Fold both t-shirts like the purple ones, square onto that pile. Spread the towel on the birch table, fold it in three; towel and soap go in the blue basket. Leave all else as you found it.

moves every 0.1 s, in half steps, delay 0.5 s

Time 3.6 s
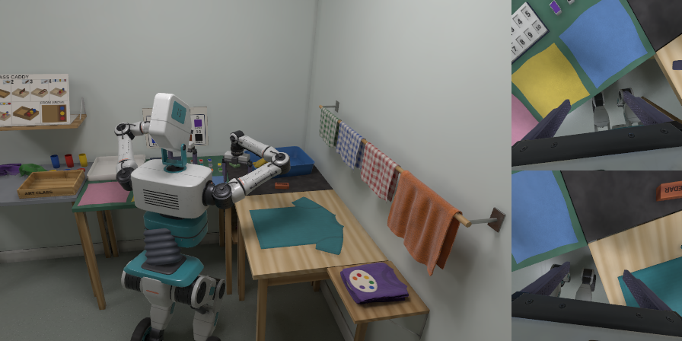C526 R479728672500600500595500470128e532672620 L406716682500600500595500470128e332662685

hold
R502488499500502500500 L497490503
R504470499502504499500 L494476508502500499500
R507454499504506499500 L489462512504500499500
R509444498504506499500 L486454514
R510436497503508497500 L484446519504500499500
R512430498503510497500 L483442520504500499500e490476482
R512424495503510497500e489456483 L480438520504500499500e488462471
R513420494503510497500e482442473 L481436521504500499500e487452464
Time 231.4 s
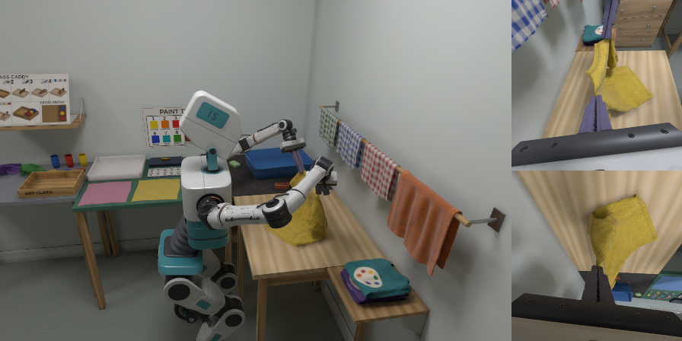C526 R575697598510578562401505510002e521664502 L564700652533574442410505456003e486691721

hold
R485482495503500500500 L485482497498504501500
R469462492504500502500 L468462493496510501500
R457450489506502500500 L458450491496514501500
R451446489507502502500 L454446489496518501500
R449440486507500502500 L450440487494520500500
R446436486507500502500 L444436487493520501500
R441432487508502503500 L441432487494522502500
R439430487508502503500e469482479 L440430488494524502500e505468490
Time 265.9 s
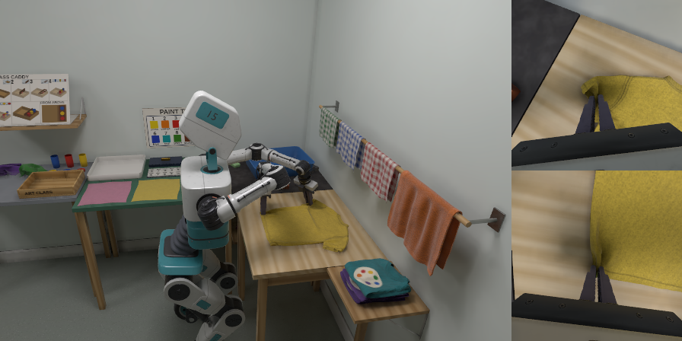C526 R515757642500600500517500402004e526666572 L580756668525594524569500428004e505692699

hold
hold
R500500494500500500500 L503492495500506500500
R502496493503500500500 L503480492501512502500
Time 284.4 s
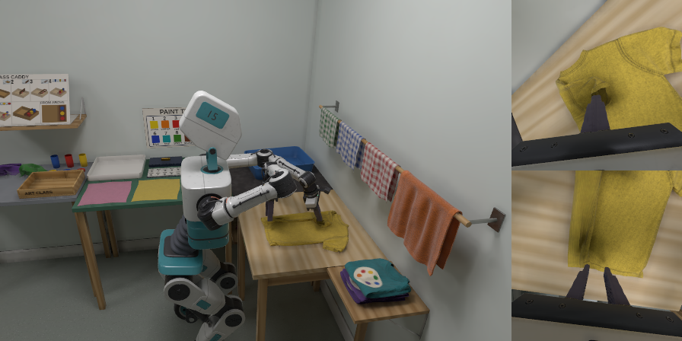C526 R521742609501600501517500402035e528656536 L586750620533593515473525407000e516687667

R522492437497508497500 L500508500497498505500
R524492435497506497500 L499510498
R525494440500506497500e472508440 L493508498
R526494441499508496500 L485504497
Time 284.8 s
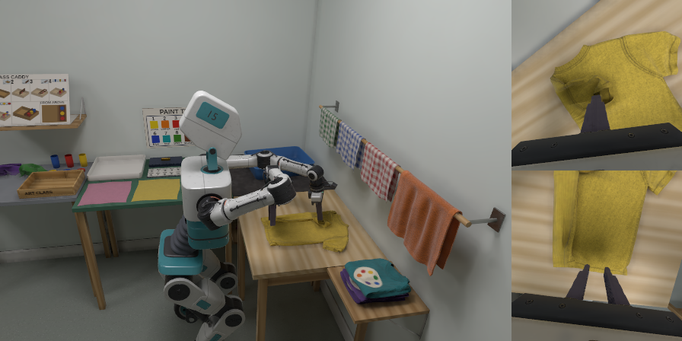C526 R524740597503600501514501401035e525655523 L587751622517599501473506404000e516690667

R527494443498508494500 L482502497
R530494446499510493500 L482502497
R538496449499512493500 L480500496
R545496454498514491500 L479500494
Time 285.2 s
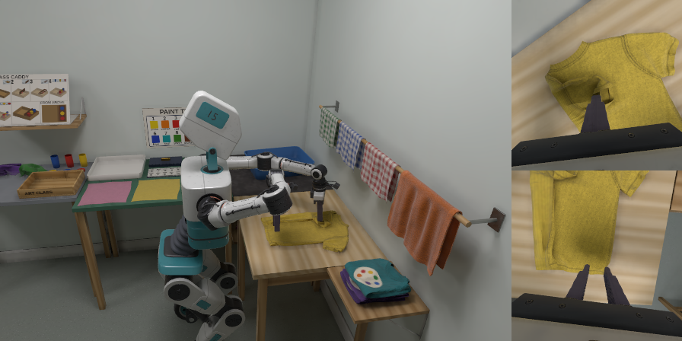C526 R529738583505600501509500400035e521657508 L587752622511599497475500403000e516691665

R552494459497516490500 L480502496
R558496464499516490500e490506485 L482502497
R564496467499514490500e494502492 L482500497
R566496470498514491500 L480502496
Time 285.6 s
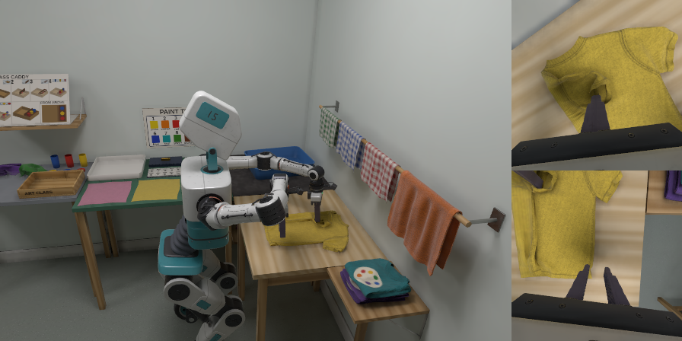C526 R535737570510600501503501400035e514660496 L583753622512599497475500403000e516692669

R569498476498514491500 L479502494
R567498480498512491500 L480502496
R562498484498512491500 L482500497e496496514
R558498485499510493500 L480500496e498494510
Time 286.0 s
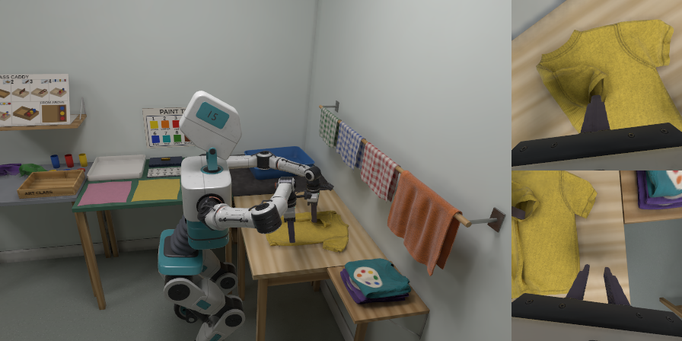C526 R546736561516599499491500400035e511663491 L579753620512599497475500403000e515692673

R553500489499508493500 L483494496
R548500491499508493500 L486484496500500500515
R530498495 L487464498
L487450498500500500530
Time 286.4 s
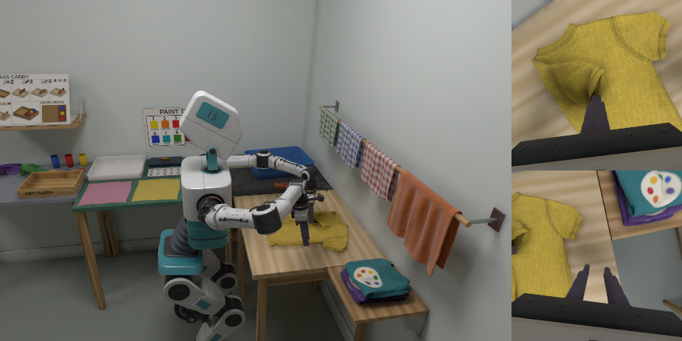C526 R561735555521598496481500402035e512664491 L575753619512599497475500403000e515693675

L489452496
L492462497
L494478500
hold
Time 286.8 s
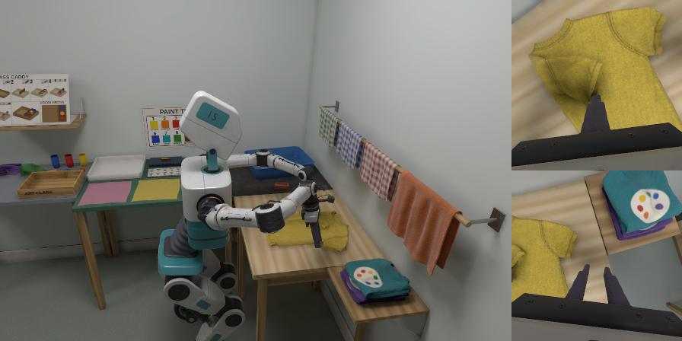C526 R573735552526596493474500403035e515664494 L571752619512599497475500403000e514691678

hold
hold
R511500509500502500500 L484498490498496501500
R522500520500502497500e515490524 L468496480500492503500
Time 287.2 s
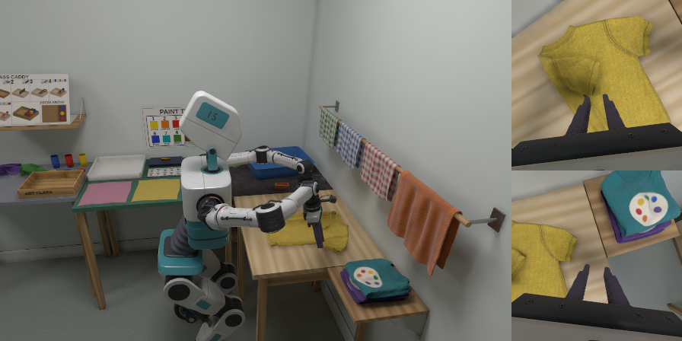C526 R574735552526596493474500404035e515664494 L569742618512599497475500403030e514687678

R527502529500502497500e519490531 L457496474501490504500
R529504531500502497500e520494533 L452496468501488504500
R533508532503502497500 L448496463500486503500
R534508534502502496497 L445496460500486503500e503488485
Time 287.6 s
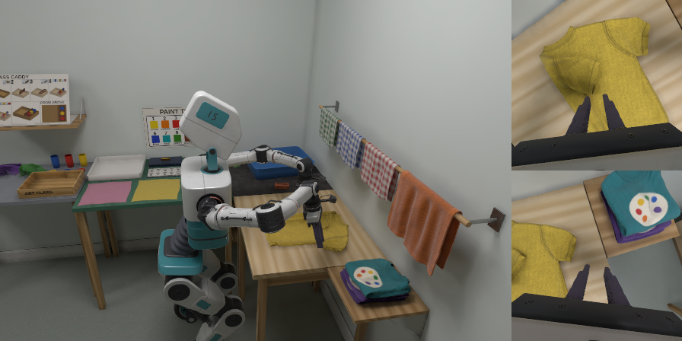C526 R574735552526596493473500404035e515664494 L568741618512599497475500403030e514686678

R531510534502502496500 L444498456501486504500
R530512532502504496500 L443500451501484507500
R529516528502504496500 L446500449500482506500
R526518525502502496500 L445502444500484506500
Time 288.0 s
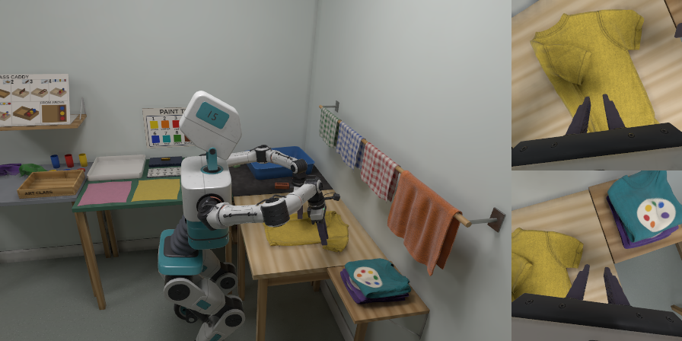C526 R581736558528596493472501404035e519663501 L558740612510600498484500401030e514686677

R522520520502502496500 L444504435502486506500
R517520517502502496497 L446510425504486505500
R512522511502502496500 L449516422504486505500
R508522506502502496500 L455520425502486506500
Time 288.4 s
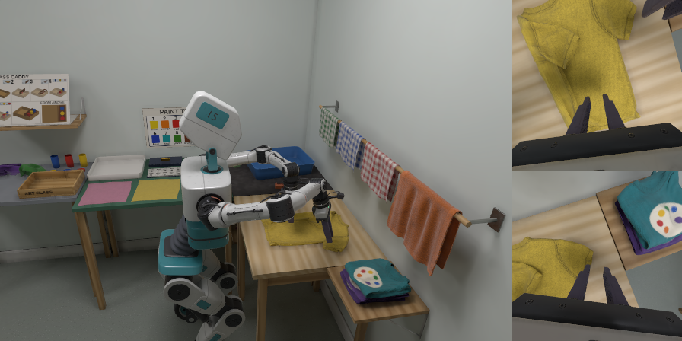C526 R588738565530595493469503405032e524664508 L546740602507600500496500400030e515684672

R503524503502502496500 L464524439501488504500
R500528500 L474526457503490503500
R500530500 L486530475503492503500e496510474
R500530500 L494536490e499510490
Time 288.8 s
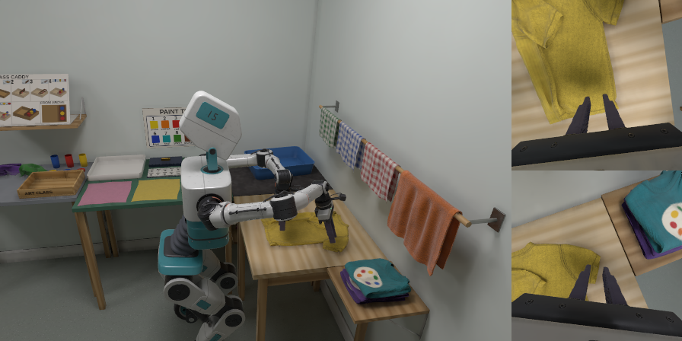C526 R592743570532594494468505405029e527666513 L534741587503600503507503400030e516684660

R500530500 L499542498498498501500
R500528500 L500544500
R500520500 L501534502
R498516501 L500520500
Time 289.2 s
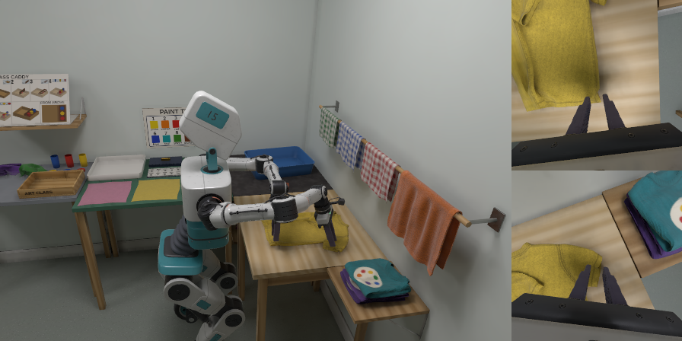C526 R593748570534594494467506406029e528668514 L526747575500600506516506401030e515686646

L500508500
L500504500
hold
hold
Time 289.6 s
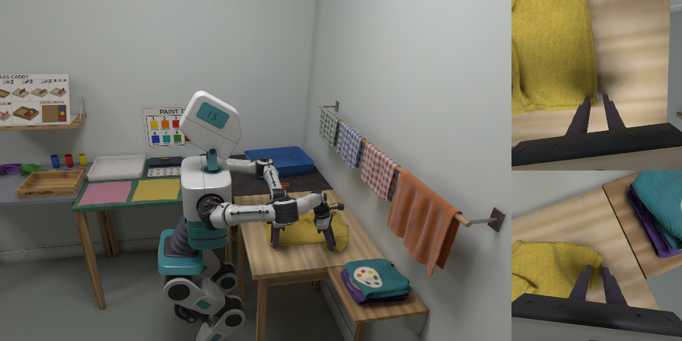C526 R593755570534594494467506406029e529671514 L526756574498600505518506402030e515690645

R500504500498500501495 L500504500500500500494
hold
hold
hold
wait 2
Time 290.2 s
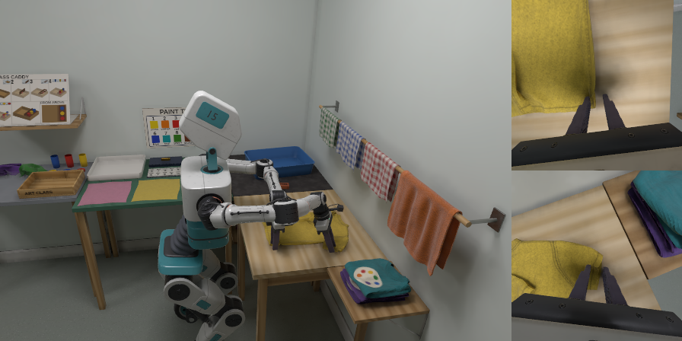C526 R593756570534594494467506406029e530672514 L526757574499600505518505402030e515691645

R500504500501500502494 L500504500500500500495
R501504502 L500504503
R503504503502500499495 L500504506503500500495
R502504506502498499500 L500504506
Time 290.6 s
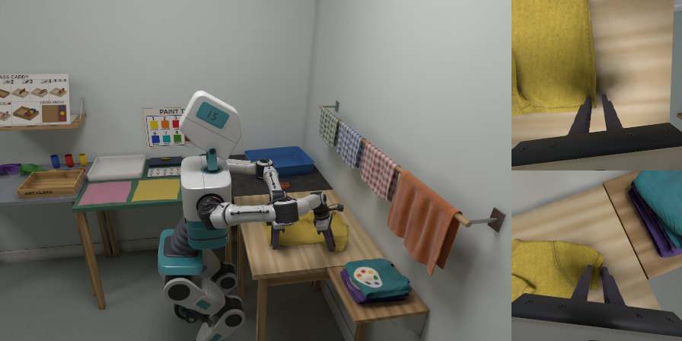C526 R593756570534594494467506406024e530672515 L526757574499600506518506402025e515691645

R501504504503498500496 L500504506503500500495
R502504506504498499500 L499504508504500502500
R501504504504500499497 L498504507504500502497
R502506506503500500500 L498506507504500502500
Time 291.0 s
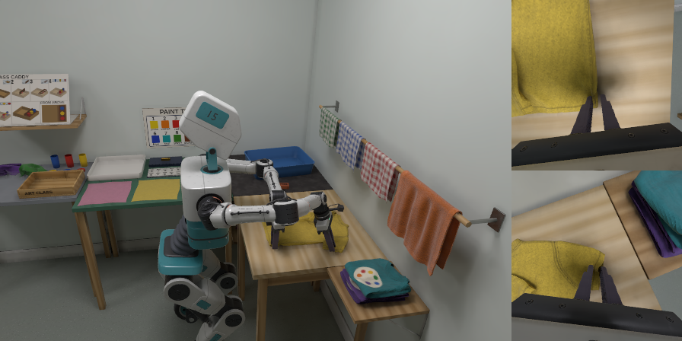C526 R593756571534594495467507406013e530672515 L526757575499600506518506402015e515691645

R504506505 L500506506
R502506506e501496507 L499506508
hold
L500506506
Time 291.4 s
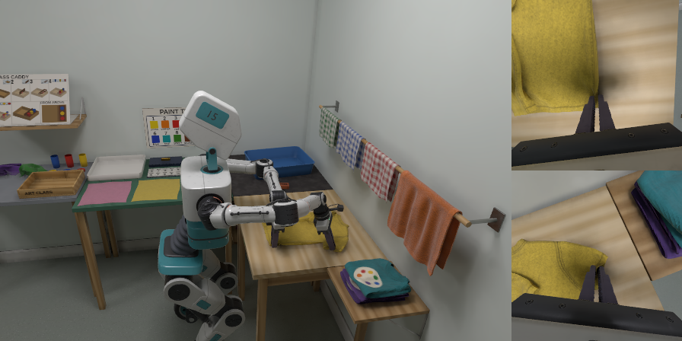C526 R594756572536593497468509406002e530672514 L526757576498600509518509402004e515691645

R501506502
hold
hold
hold
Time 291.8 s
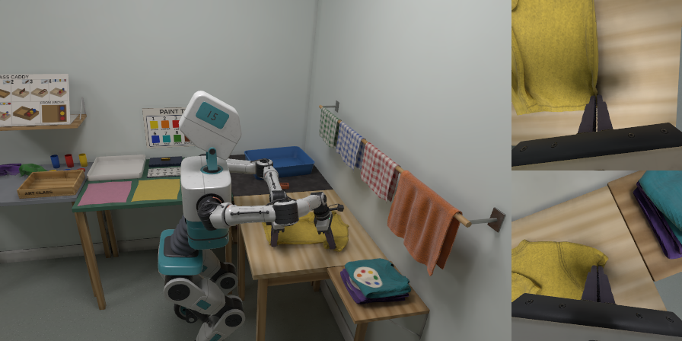C526 R594756573536593498468510406003e530672514 L525757577498600509518510402004e515691645

R500492503498494501500 L501498504499500498500
R499478508497490503500 L500492506496500498500
R500470513496488501500 L500490506493500498500
R497470515496488501500 L498488507490500498500
R497470518494488502500 L499488508490500498500
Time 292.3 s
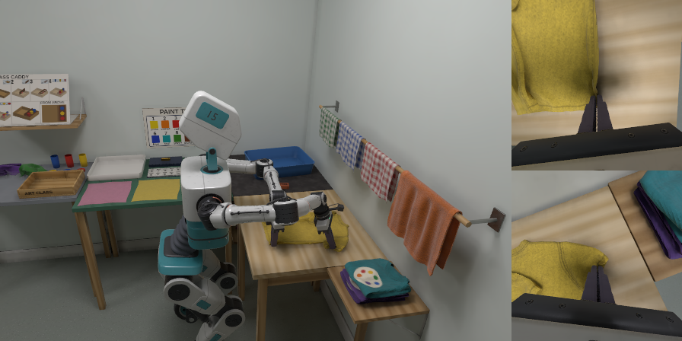C526 R594756573536593498468510406003e530672515 L525757577498600509518510402004e515691645

R498468523494486502500 L498488507490500498500
R496468527494484502500 L498490510490500498500
R495470528494484502500 L498490513490500498500
R493472535494484502500 L499488514490500498500
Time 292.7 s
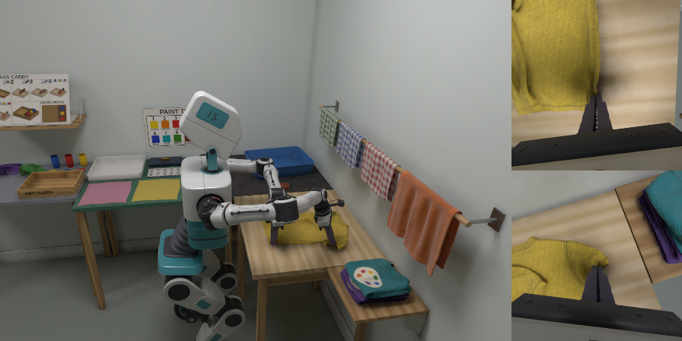C526 R594751575535594498475507403002e530670516 L525755578500600506518506402004e515691648

R494470539493482501500 L499490514489500496500
R492474543493482501500 L497492515487502498500
R492476546493482501500 L497492518487502498500
R491482547493482501500 L496492520487500498500
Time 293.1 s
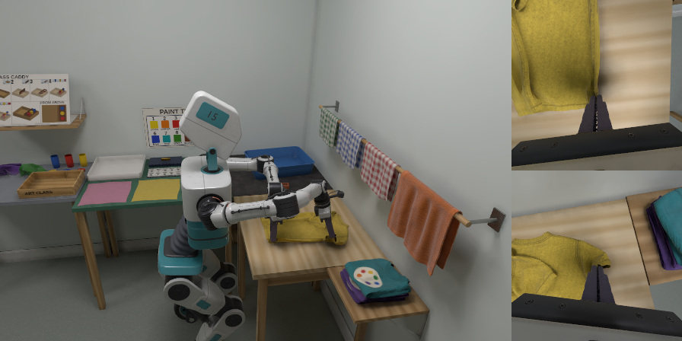C526 R593744580533594498486503401002e530668519 L525753580502600498518498402003e516691655

R490486550493480501500 L496492520487500498500
R490490553493480501500e500490547 L497494521489500496500
R490494553493482498500 L497498521489500496500
R490498553493482498500 L497500521487500498500
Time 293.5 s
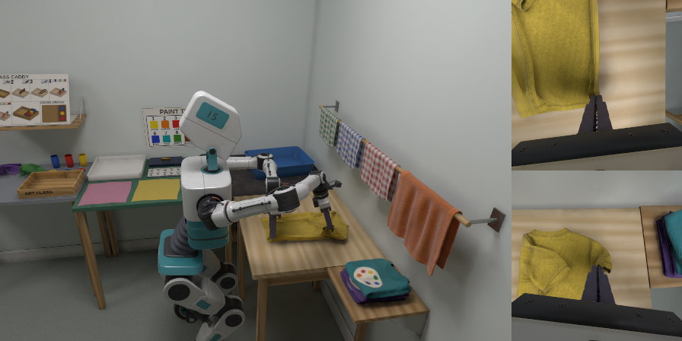C526 R592738589532595498500497400002e531665526 L524750584504599489517488402003e516692665

R492504552492480499500 L500500521487500498500
R492510549493480498500 L501502520487500498500e483512548
R489514546493482498500 L498504520487502498500e482508547
R491518542493482498500 L497506518489502496500e483514538
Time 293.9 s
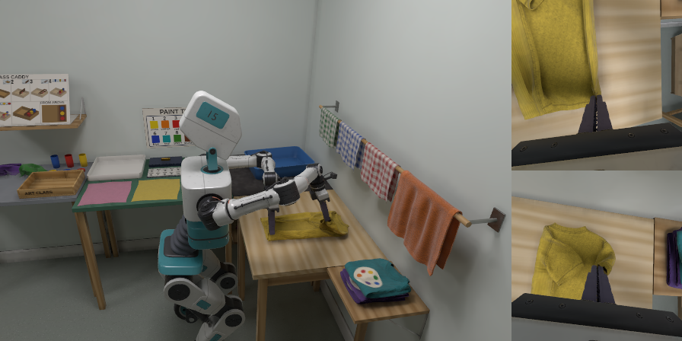C526 R589735601532595497514492401002e532664536 L524749588507598480517479404003e515693675

R492522541493482498500 L497506515490500498500
R494520536495482497500 L498506513490500498500
R493524532496484498500 L498508513489500496500
R494528526496484498500 L499508511489500496500
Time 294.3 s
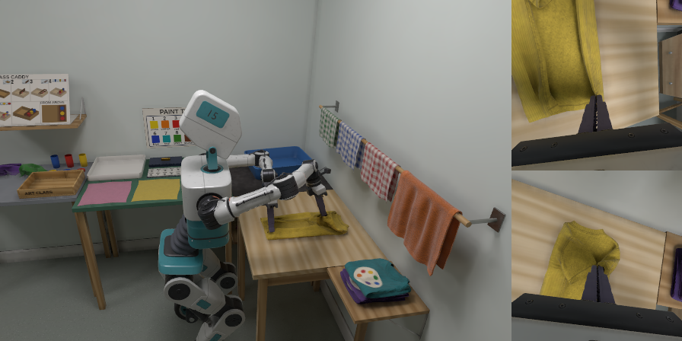C526 R587736612534594496528486405002e532664546 L524749593509595470516469406003e512696686

R495528522495484497500 L499508508490500498500
R496526520495486497500 L500510506492500499500
R497524515496488498500 L501510507490502498500
R498524513496488498500 L500508506492502497500
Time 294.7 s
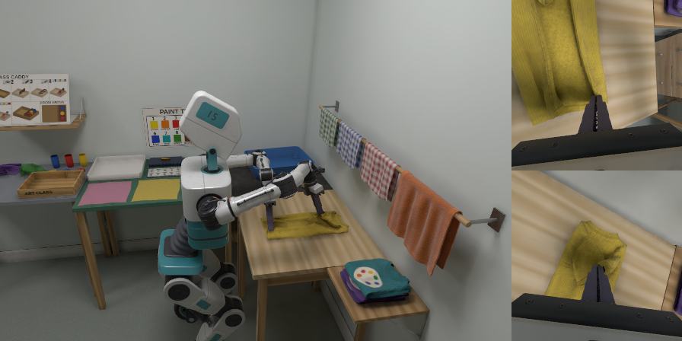C526 R586741620536593496541481411002e532667554 L523750596511592462515461409003e508700694

R498520510497488497500 L498506504493500498500
R498512504
R500504500 L500502500
hold
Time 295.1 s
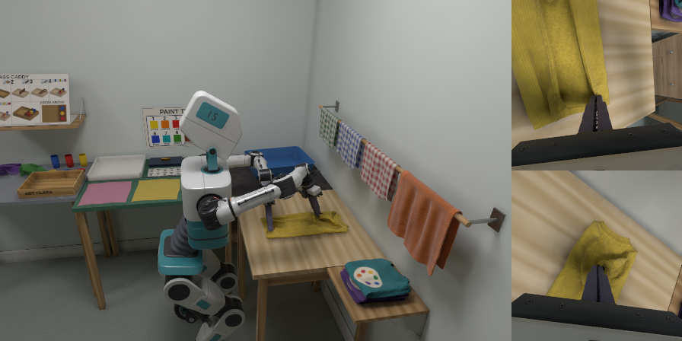C526 R585747625538593496550476417002e532670559 L523752598512589455514454412003e504704701

R500500500498500501500
hold
hold
R497500505 L500500506
